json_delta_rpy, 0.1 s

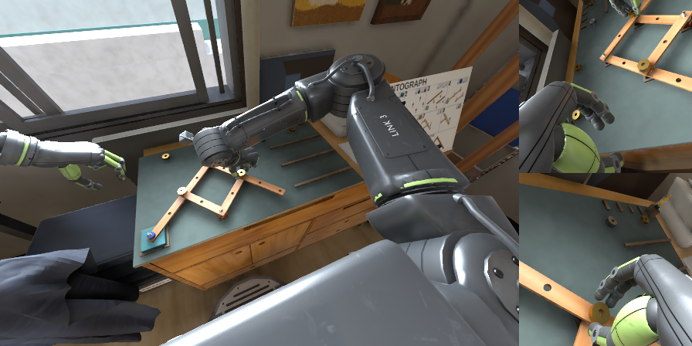R 451 -102 61, 0 0 -100, 66 -75 0, 26, tips 15 25 124, 24 66 126, 5 66 125, -10 43 56, -22 42 51. L 488 245 133, 0 0 -100, -34 94 -1, 36, tips 14 -22 124, 23 -73 126, 6 -72 125, -10 -40 66, -21 -39 60. Base. Head -21 51. Camera 94 -26 499, 58 -23 -78, -36 -93 0

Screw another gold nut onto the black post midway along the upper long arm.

{"right": {"position": {"x": 0.4, "y": 0.1, "z": -0.3}, "rotation": {"roll": 0.1, "pitch": -0.1, "yaw": 12.1}, "grip": 0.36, "thumb": {"thumb_x": 0.0, "thumb_y": 1.7, "thumb_z": 0.0}, "middle": {"middle_x": 1.0, "middle_y": -0.4, "middle_z": -0.1}, "little": {"little_x": 0.9, "little_y": -2.0, "little_z": 0.1}}}
